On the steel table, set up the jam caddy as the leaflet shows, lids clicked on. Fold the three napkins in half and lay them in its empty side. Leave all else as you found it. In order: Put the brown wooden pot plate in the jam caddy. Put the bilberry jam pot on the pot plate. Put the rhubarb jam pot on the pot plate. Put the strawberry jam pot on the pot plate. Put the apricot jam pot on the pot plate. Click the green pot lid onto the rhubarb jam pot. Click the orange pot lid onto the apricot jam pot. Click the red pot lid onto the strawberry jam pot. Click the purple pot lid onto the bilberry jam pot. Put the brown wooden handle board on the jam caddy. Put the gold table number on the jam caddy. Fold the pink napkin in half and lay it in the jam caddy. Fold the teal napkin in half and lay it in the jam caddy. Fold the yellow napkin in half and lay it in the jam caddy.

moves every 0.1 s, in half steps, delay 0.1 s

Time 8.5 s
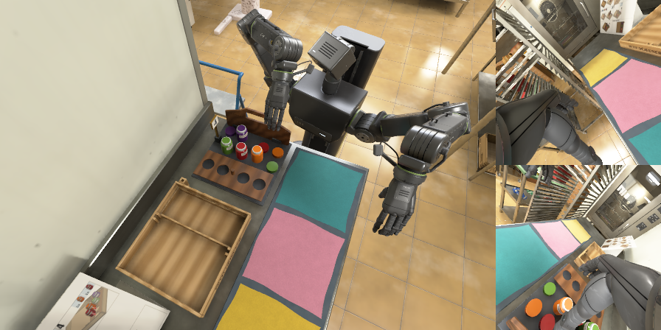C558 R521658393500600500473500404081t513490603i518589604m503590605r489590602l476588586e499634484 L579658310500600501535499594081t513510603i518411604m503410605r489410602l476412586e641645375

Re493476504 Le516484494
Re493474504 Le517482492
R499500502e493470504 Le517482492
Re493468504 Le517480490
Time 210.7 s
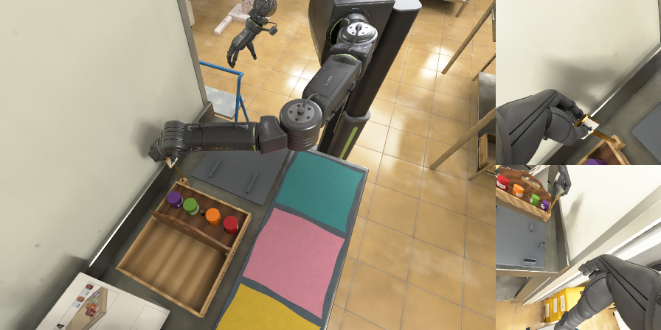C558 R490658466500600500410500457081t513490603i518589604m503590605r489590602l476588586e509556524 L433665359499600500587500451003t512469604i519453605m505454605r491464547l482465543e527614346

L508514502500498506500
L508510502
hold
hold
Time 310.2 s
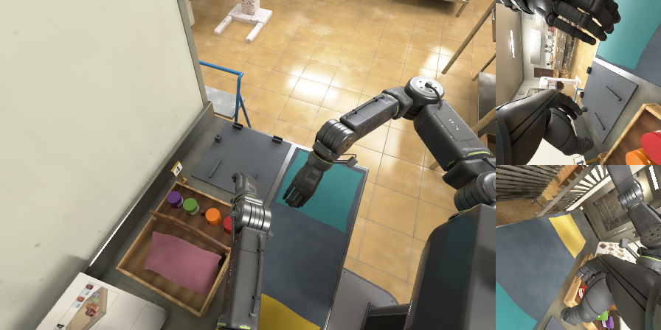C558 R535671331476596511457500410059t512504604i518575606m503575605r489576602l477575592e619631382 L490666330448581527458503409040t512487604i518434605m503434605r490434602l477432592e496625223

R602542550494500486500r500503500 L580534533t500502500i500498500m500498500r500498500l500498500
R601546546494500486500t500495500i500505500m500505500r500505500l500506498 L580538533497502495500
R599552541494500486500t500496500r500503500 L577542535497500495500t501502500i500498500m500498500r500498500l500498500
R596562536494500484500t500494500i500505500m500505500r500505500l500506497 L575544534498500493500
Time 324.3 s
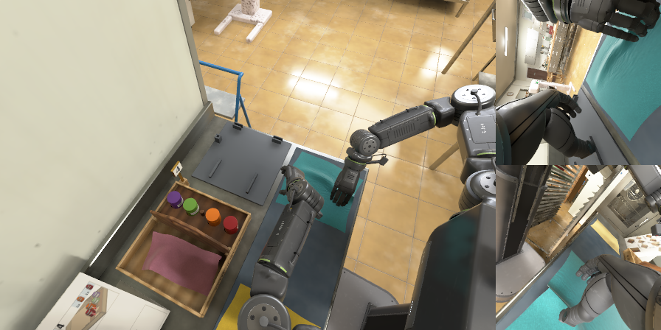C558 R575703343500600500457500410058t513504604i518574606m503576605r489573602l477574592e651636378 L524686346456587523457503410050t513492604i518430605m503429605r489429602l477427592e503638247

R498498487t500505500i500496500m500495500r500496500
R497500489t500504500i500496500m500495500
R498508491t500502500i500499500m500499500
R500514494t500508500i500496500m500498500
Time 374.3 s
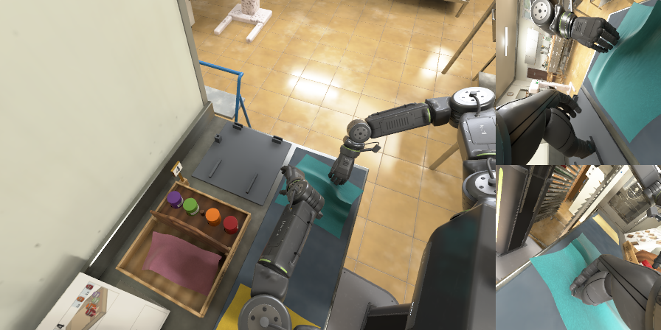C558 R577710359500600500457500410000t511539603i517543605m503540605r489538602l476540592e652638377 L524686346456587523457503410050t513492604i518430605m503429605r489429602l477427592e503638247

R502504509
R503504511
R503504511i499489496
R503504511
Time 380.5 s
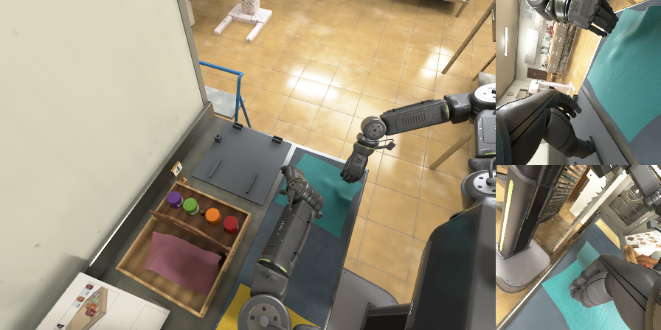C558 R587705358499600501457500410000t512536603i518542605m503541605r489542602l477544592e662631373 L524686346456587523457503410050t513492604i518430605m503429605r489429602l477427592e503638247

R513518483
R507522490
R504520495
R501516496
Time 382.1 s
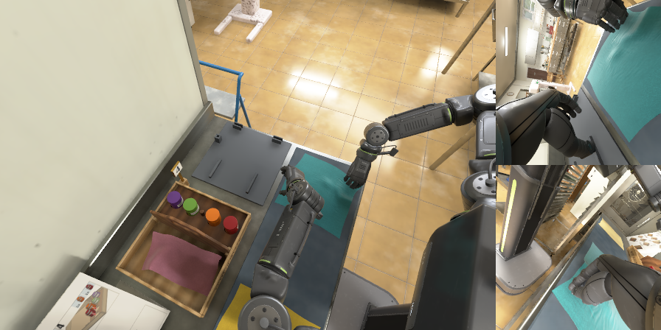C558 R590710356499600500457500410000t512540603i518544606m503541606r489538602l477540592e662631373 L524686346456587523457503410050t513492604i518430605m503429605r489429602l477427592e503638247

R501504513i499488495
R501504513
R501504513
R502504513
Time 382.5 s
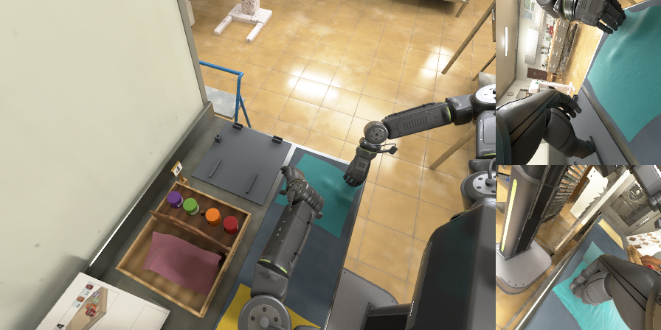C558 R589710358499600500457500410000t512541602i519544606m503540605r489538602l477540592e662632373 L524686346456587523457503410050t513492604i518430605m503429605r489429602l477427592e503638247

R504504514
R504504514
R503504511
R503504511
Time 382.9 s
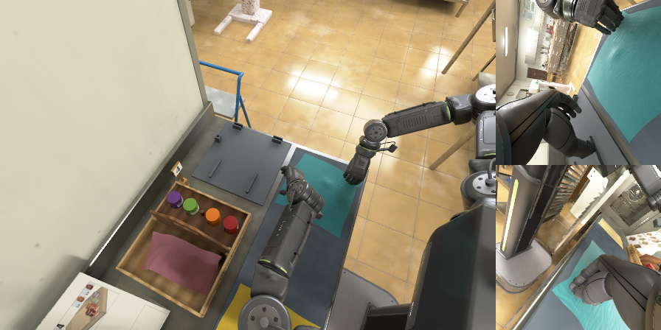C558 R590710360499600500457500410000t512541602i519544606m503540605r489538602l477540592e662631373 L524686346456587523457503410050t513492604i518430605m503429605r489429602l477427592e503638247

R503504511
R502504513
hold
hold
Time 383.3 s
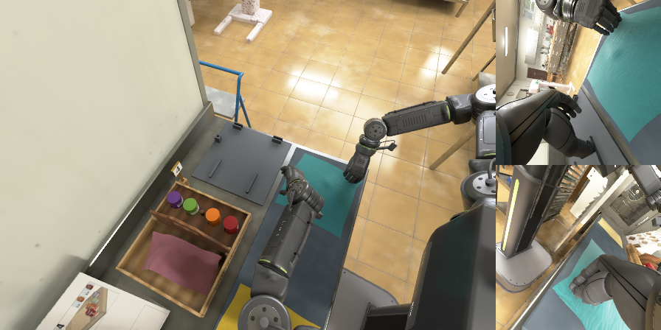C558 R590710361499600500457500410000t512541602i519544606m503540605r489538602l477540592e662632373 L524686346456587523457503410050t513492604i518430605m503429605r489429602l477427592e503638247

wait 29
R502498501t502510496i498489496m501496498r500501500l500501500
R500492500t502503499i498494498m501499499r500503501l499504500
R497482495t501492502i499503500m500506500r500508500l499509501
R495474490t501494502i499501500m500504500r500506500l500506500
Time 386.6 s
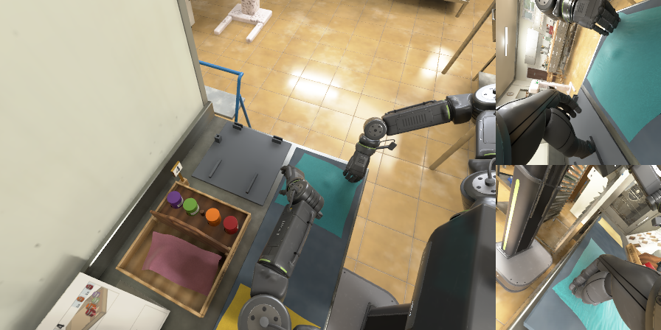C558 R590709362500600500457500410000t512540603i518543606m503541605r489540602l477542592e662631373 L524686346456587523457503410050t513492604i518430605m503429605r489429602l477427592e503638247

R489476480t501489502i500506500m500509500r500508500l501509500
R484482475500502500500t501496501i500504501m500502500r500502500l501501499
R481490472498504499500t501493500i500508500m501506500r500506500l500506500
R479494471t501500500i500503499m500499500r501500500l500499500
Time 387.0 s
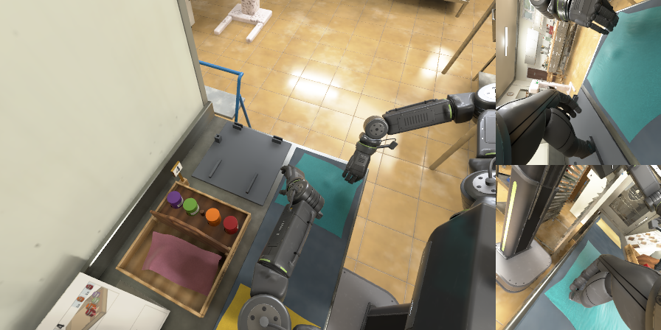C558 R588706359500600500457500410002t512531605i517545606m503548605r489547602l477549592e662631373 L524686346456587523457503410050t513492604i518430605m503429605r489429602l477427592e503638247

R479498471500504500500t500495500i500508500m500505500r500506500l500505500
R478498469500504500500t500499500i500502500m500501500r500501500l500501500
R478496467499506502500t500493500i500507500m500507500r500507500l500507500
R478496467t500499500i500500499m500501500r500501500l500501500
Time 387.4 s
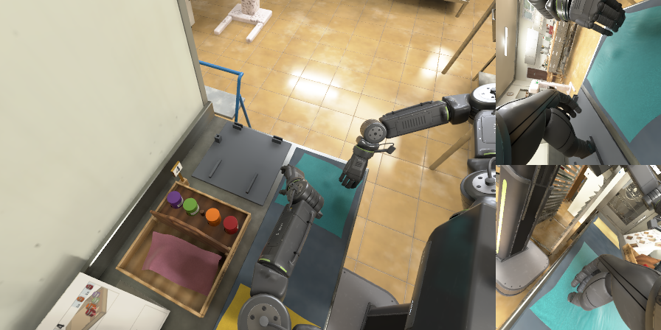C558 R584705354500600500454500411010t512528605i517551606m503551605r489551602l477553592e660633374 L524686346456587523457503410050t513492604i518430605m503429605r489429602l477427592e503638247

R480496467500504500500t500494500i500506499m500506500r500506500l500506500
R478498469500504500500t500499500i500501500m500501500r500501500l500501500
R478496469500506500500t500493500i500507500m500507500r500506500l500507500
R480498469t500498500i500501500m500501500r500501500l500502500
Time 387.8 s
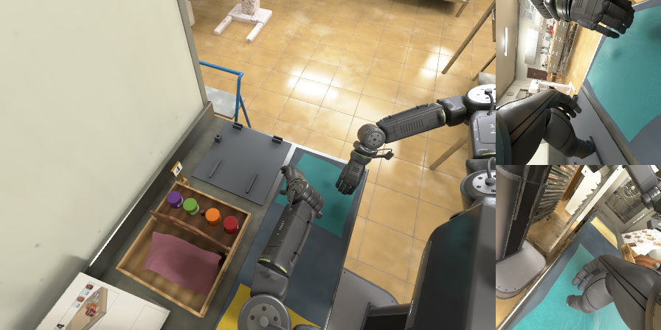C558 R580705349500600500452500412019t512524605i517555605m503555605r489556602l477557592e657634376 L524686346456587523457503410050t513492604i518430605m503429605r489429602l477427592e503638247

R480500467499504502500t500493500i500506500m500506500r500506500l500507500
R479502465t500491500i500509500m500509500r500509500l500509500
R482504468
R486504471
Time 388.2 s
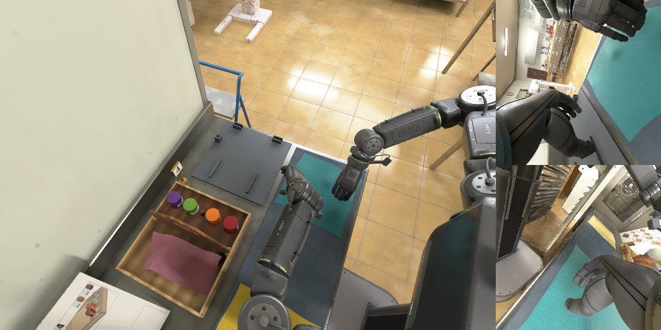C558 R577705344499600500450499413035t512516605i518563605m503563605r489564602l477566592e654637377 L524686346456587523457503410050t513492604i518430605m503429605r489429602l477427592e503638247

R490504478
R492504483
R495502488
hold
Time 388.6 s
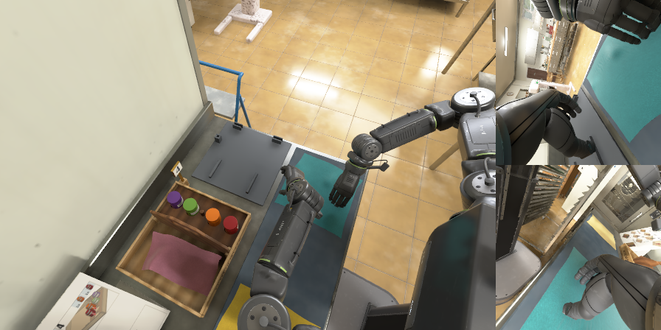C558 R575706341499600499450499413042t512512605i518567605m503567605r489567602l477569592e652638377 L524686346456587523457503410050t513492604i518430605m503429605r489429602l477427592e503638247

hold
hold
R501502498
R501504498
R501508498
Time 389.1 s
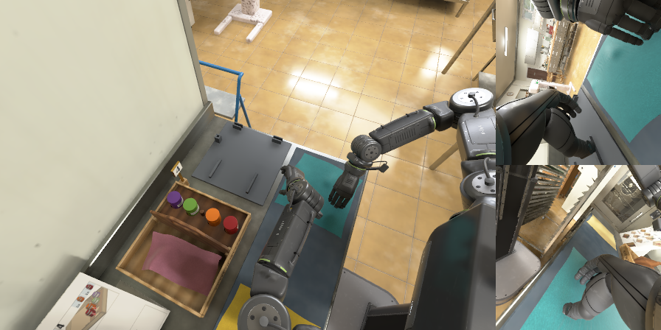C558 R574706340499600499450499413042t512512605i518567605m503567605r489567602l477569592e652639377 L524686346456587523457503410050t513492604i518430605m503429605r489429602l477427592e503638247

R501510498
R501512498
R501512498e491498504
R501510496
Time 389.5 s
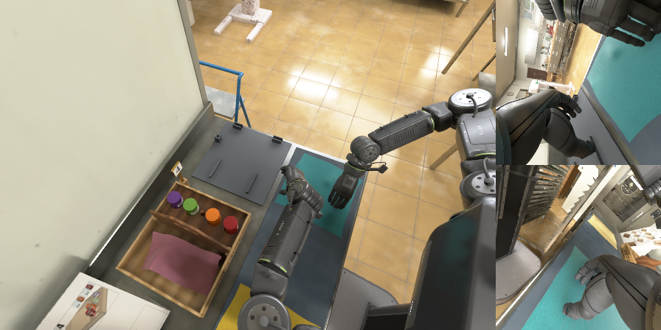C558 R574708340499600499450499413042t512512605i518567605m503567605r489567602l477569592e652639377 L524686346456587523457503410050t513492604i518430605m503429605r489429602l477427592e503638247

R501508496
R501508496
hold
R501506498t501500500
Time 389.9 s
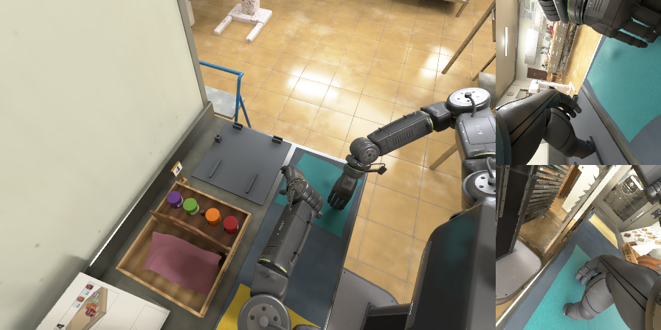C558 R574710340499600500450499413042t512512605i518567605m503567605r489567602l477569592e651639378 L524686346456587523457503410050t513492604i518430605m503429605r489429602l477427592e503638247

hold
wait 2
R501506498502500499500
R501506498503500497500t501501500r500498500l500499500
Rt501509499i500495500m500497500r500494500l500494500
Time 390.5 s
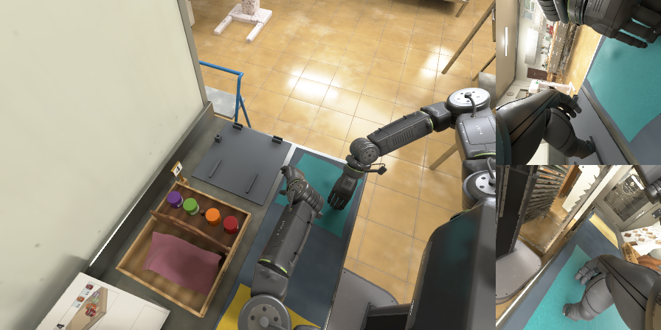C558 R574710340500600500450500413042t512512605i518566605m503567605r489567602l477569592e650639378 L524686346456587523457503410050t513492604i518430605m503429605r489429602l477427592e503638247

R501506498502502499500t502518497i500491499m500495499
Rt502523495i500487498m500493499l500495500
Rt500495501i500499500m500500501r500503500l500503500
R503506503502500499500t499487502m500503501
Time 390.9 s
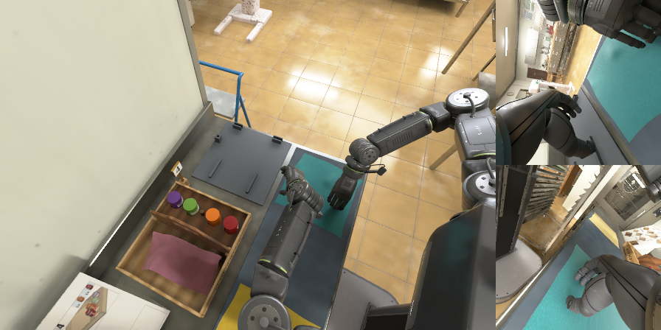C558 R574710340500600501449501414020t514530602i518564605m503561604r489561602l476563592e650639378 L524686346456587523457503410050t513492604i518430605m503429605r489429602l477427592e503638247

Rt499486503i500499501m500502501r500502500l500502499
hold
hold
R502506499i499496500
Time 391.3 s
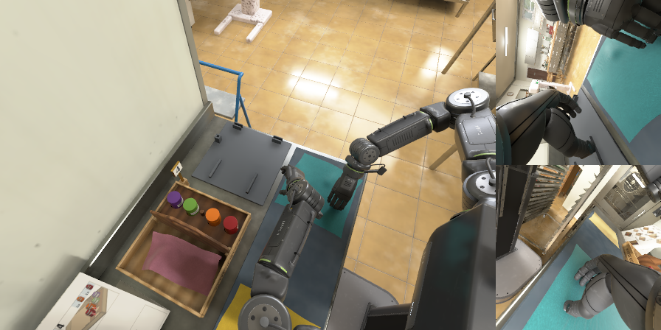C558 R574710340500600501450501414036t513515605i518565606m503563605r489564602l476565591e650639378 L524686346456587523457503410050t513492604i518430605m503429605r489429602l477427592e503638247

Rt500502500m500498500r500498500l500498500
Rt500507499r500494500l500495500
R502506501t501515497i500493499m500496499
Rt502522494i500488498m500494498l501496500
Ri500487498r500498500
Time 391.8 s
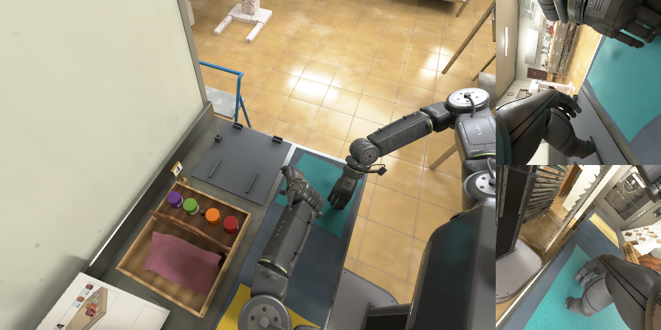C558 R574710340500600501450501414021t514528602i518564605m503559604r489558602l477561591e650639378 L524686346456587523457503410050t513492604i518430605m503429605r489429602l477427592e503638247

Rt499489502i500497500m500502501r500503500l500503500
Rt498484504i500495500m500502501r500502500l500502500
Ri500495500m500502501
Ri500494500
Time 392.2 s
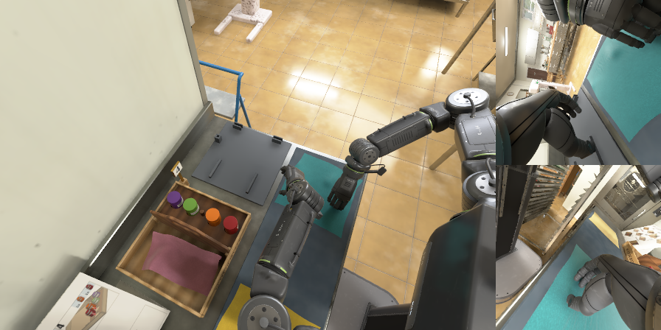C558 R574710340500600501450501414027t513522604i518564605m503560605r489560602l477562591e650639378 L524686346456587523457503410050t513492604i518430605m503429605r489429602l477427592e503638247

Ri500492500
Rt500501500i500497499m500498500r500498500l500498500
Rt501508499i500494499r500496500l500496500
Rt502517496i499490498m500496499
Rt502521493i499486497m500495498
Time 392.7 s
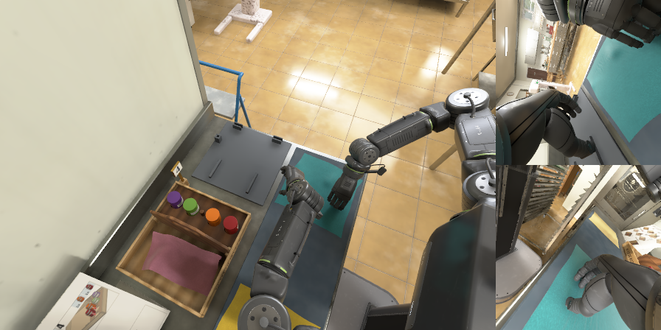C558 R574710340500600501450501414022t513526603i518564605m503557605r489557602l477559591e650639378 L524686346456587523457503410050t513492604i518430605m503429605r489429602l477427592e503638247

Rt501517494r500498500l500498500
Rt499487503i500495500m500502501r500502500l500502500
hold
Rt499486505i501504502r500501500l500500501
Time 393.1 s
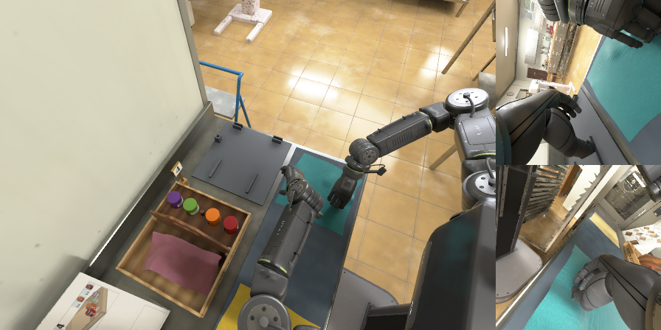C558 R574710340500600501450501414016t513528603i517557604m503556604r489557602l477559591e650639378 L524686346456587523457503410050t513492604i518430605m503429605r489429602l477427592e503638247

Rt499494502i500499501m500500501l500499500
Rt500505499i500499500m500499500r500495500l500495500
Rt501515496i500494499m500496499
Rt502518494i500492498m500495498r500496500l500496500
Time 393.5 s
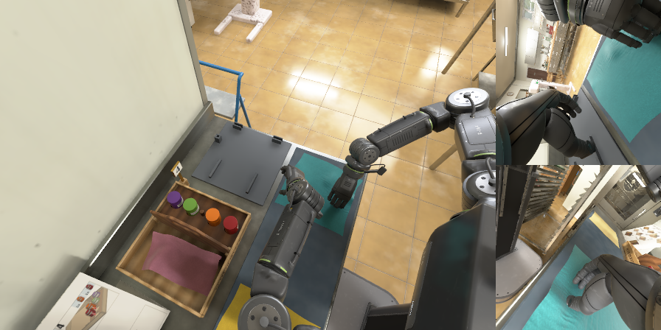C558 R574710340500600501450501414015t513528603i517556605m503556605r489554602l477556592e650639378 L524686346456587523457503410050t513492604i518430605m503429605r489429602l477427592e503638247

Rt501511497i500494499m500497499
Rt499487503i500500501m500502501r500503500l500503500
Ri500501501r500504500
hold
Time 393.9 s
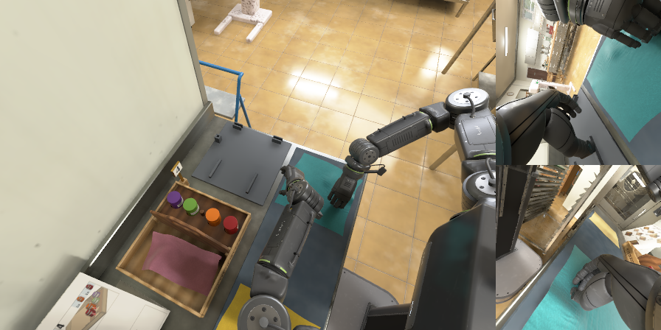C558 R574710340500600501450501414014t513528603i517556605m503555605r489555602l477557592e650639378 L524686346456587523457503410050t513492604i518430605m503429605r489429602l477427592e503638247

hold
hold
R502502499i501501500m500501500r500501500l500502500
R502498499t500497500i501503500m500503500r500503500l500503500
R502490499
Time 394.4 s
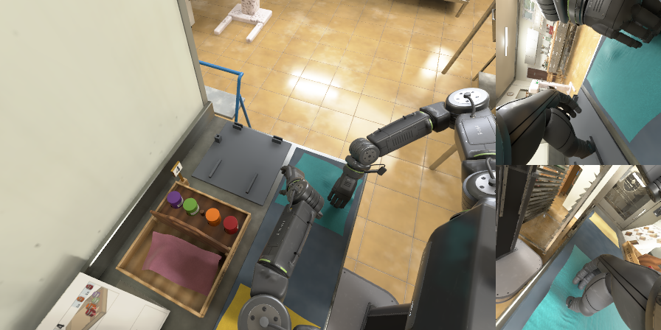C558 R574710340500600501449501414022t513522604i518557605m503557605r489558602l476559592e650639378 L524686346456587523457503410050t513492604i518430605m503429605r489429602l477427592e503638247

R502482499t500497500i500504500m500503500r500503500l500503500
R502476499t500497500i500504500m500503500r500502500l500503500
R502474499t500497500m500503500r500503500l500503500
Rt500496500i500503500m500504500r500504500l500504500
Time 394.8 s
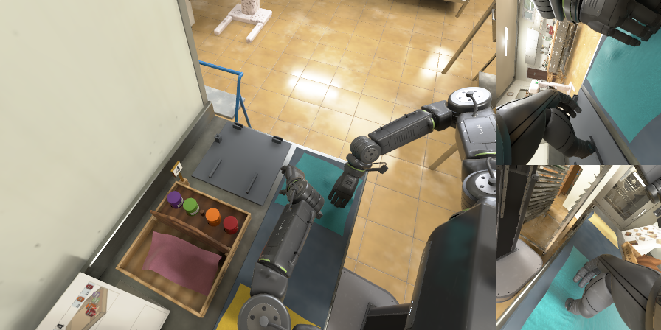C558 R575707340500600502450502414029t512519604i518561605m503560605r489560602l476562592e651638378 L524686346456587523457503410050t513492604i518430605m503429605r489429602l477427592e503638247

R501490498r500503500
R501494498t500495500i500504500m500505500r500505500l501505500
R501496498502500499500t500497500i500502500m500503500r500502500l501502500
Rt500494500i500506500m500506500r500506500l501504500
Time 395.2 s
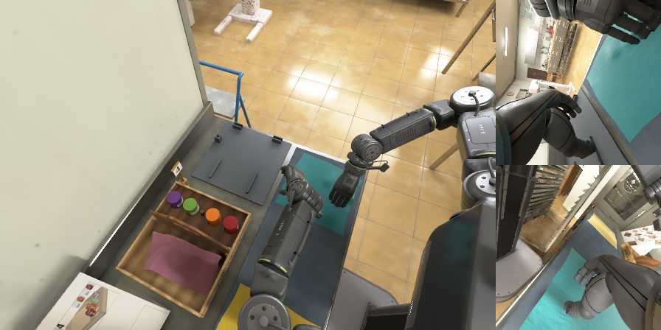C558 R575705341501600502450502414039t512514604i518565605m503565605r489566602l477567592e652637378 L524686346456587523457503410050t513492604i518430605m503429605r489429602l477427592e503638247

R502498499t500498500i500502500m500502500r500502500l500502500
Rt500494500i500506500m500506500r500506500l500505500
R502498501502500499500t500498500i500502500m500502500r500502500l500502500
Rt500493500i500507500m500507500r500507500l500504500
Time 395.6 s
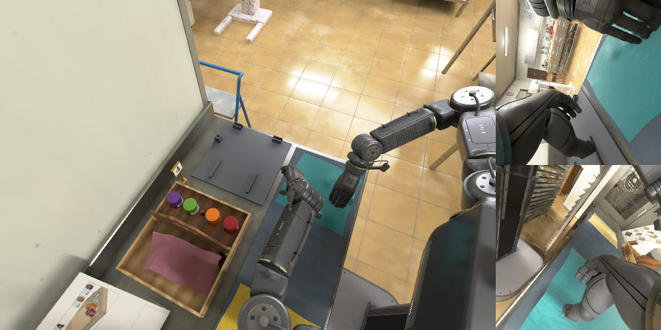C558 R575705341501600503450503414049t512509604i518570605m503570605r489571602l477572592e652637378 L524686346456587523457503410050t513492604i518430605m503429605r489429602l477427592e503638247

Rt501498500i500501500m500501500r500501500l500502500
R502498499502500501500t501493500i500506500m500506500r500506500l500506499
Rt500498500i500501500m500501500r500501500l500501500
R502502499502500499500t500493500i500507500m500506500r500507500l500505498
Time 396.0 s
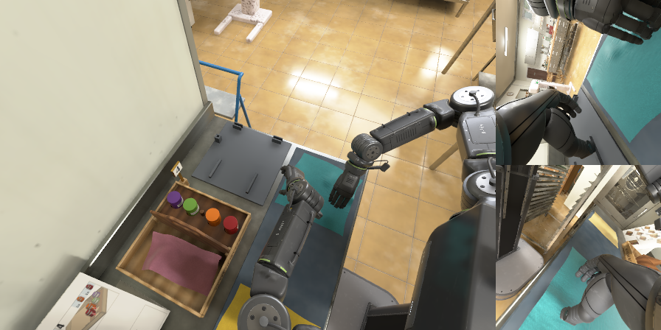C558 R575705341501600504450504414059t513504604i518575605m503575605r489575602l477577591e652637377 L524686346456587523457503410050t513492604i518430605m503429605r489429602l477427592e503638247

R502508499l500504498
R501514498
R501520498l500502500
R501520498l500499501
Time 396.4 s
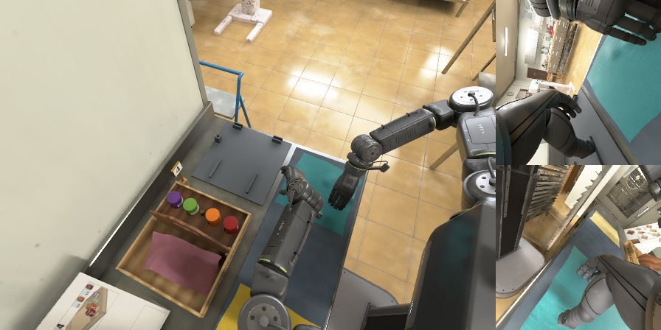C558 R575707341502600505450505414068t513499604i518580605m503579605r489580602l477581589e651638378 L524686346456587523457503410050t513492604i518430605m503429605r489429602l477427592e503638247

R501520498l500500501
R501514498
R501510498
hold
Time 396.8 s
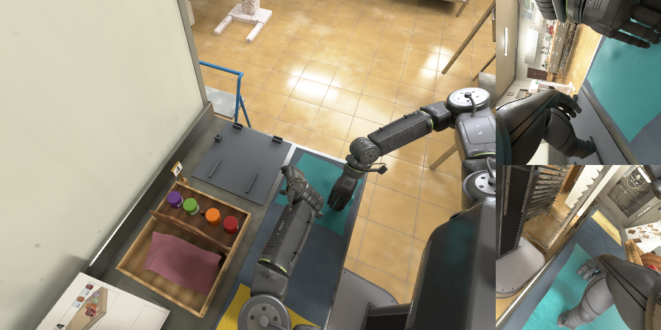C558 R575709341502600504450505414068t513499604i518579605m503579605r489580602l477579590e651639378 L524686346456587523457503410050t513492604i518430605m503429605r489429602l477427592e503638247

Ri499500500m501501501
R501506498m501502501
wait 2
R502506499t500502500i499499500m501500501r500498500l500501500
R504506501t500504501i499498500m500498501l500499500
Rt500506500r500493500l500496502
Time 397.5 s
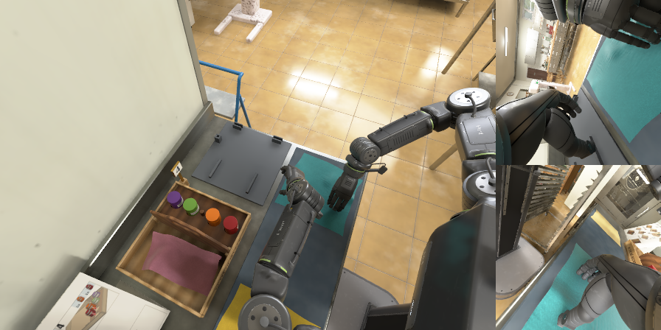C558 R575709341501600504450504414066t513500604i518579605m503578605r489579602l477579590e651639378 L524686346456587523457503410050t513492604i518430605m503429605r489429602l477427592e503638247

R505506504505500497500t500513500i499494500m500496500
R505506506t500502500i500495500r500497500l500499501
R507506506t500507500i500493500m501495500r500496500l500497500
R506506508t501516498i500486500m501490500r500496500l500495500
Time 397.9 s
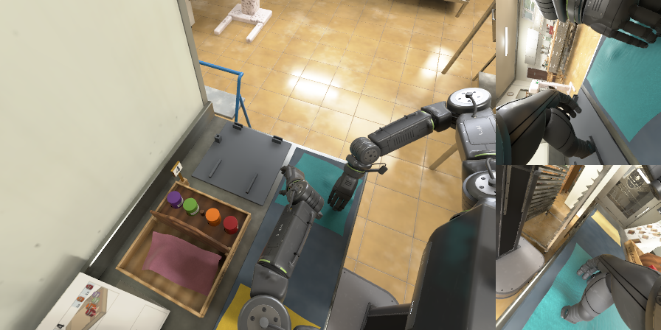C558 R575709342502600504450505414059t513508605i517579605m503579604r489574602l477576591e651639378 L524686346456587523457503410050t513492604i518430605m503429605r489429602l477427592e503638247

R506506508505500497500t502527495i500481500m501487500r500496500l500496500
R506506508t502523495i500481500m500486500r500496500l500497499
R506506508t501514496i500481499m500487499r500493500l499496499
R508508509505500497500t500501500m500492500r500491500l499493498
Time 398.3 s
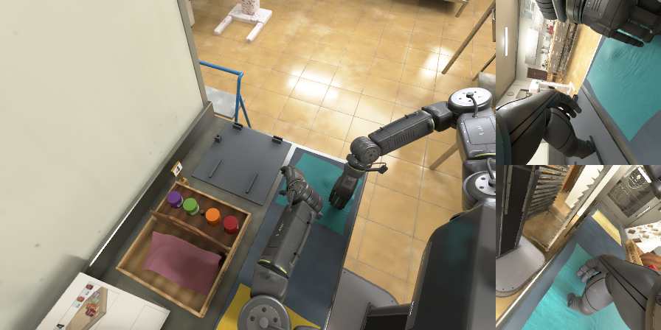C558 R575709342502600505450505414026t515532601i518574605m503567604r489569602l478568593e651638378 L524686346456587523457503410050t513492604i518430605m503429605r489429602l477427592e503638247

R508508509t498478504i500493500m500502501r500500499l499502499
R508508509i500493500r500503500
R508508509505500497500t499484503i500490500m500503501r500503500l500504500
R506508508i500487500
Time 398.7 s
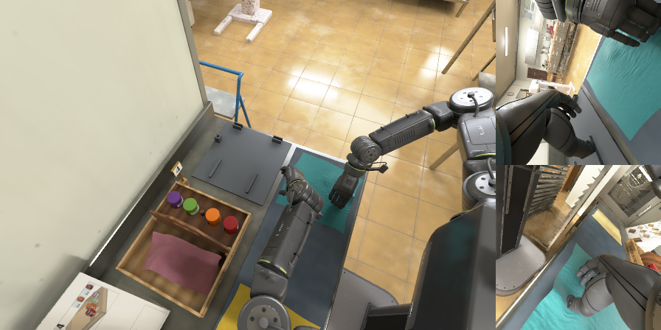C558 R576709343502600506450506414042t513516604i517574605m503566605r489567602l476568592e652638377 L524686346456587523457503410050t513492604i518430605m503429605r489429602l477427592e503638247

R506508508t500503500i500494501m500499500r500498500l501498500
Rt501514498i500491500m500496499
Rt501524494i500486499m500493498
Rt502525492i500482499m500493498l500499500
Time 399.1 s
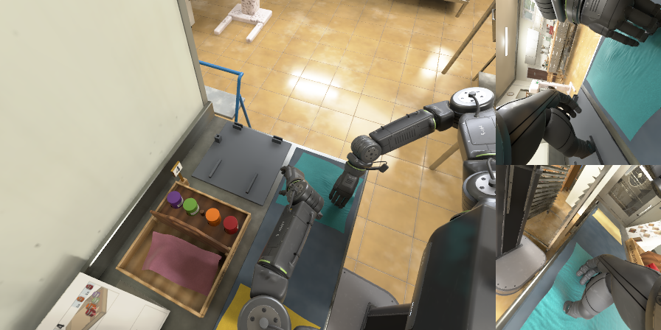C558 R576709344502600506450506414037t513521604i518577605m503564605r489565602l477567592e652638377 L524686346456587523457503410050t513492604i518430605m503429605r489429602l477427592e503638247

Rt499488502i500488501m500503501r500501500l500501500
Ri500486500
Ri500484500
R505508504i500482500
